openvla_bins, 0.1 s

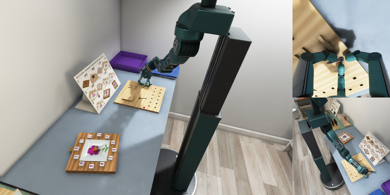R -6 -107 1541, -9 80 60, 99 -1 17, 24, tips 0 -20 136, 17 10 136, -18 10 136. Base. Camera 857, 9 -80 -60

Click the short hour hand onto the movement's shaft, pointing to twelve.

128 128 128 128 128 128 41 128 128 128 128 128 128 128 128 128 128 128 128
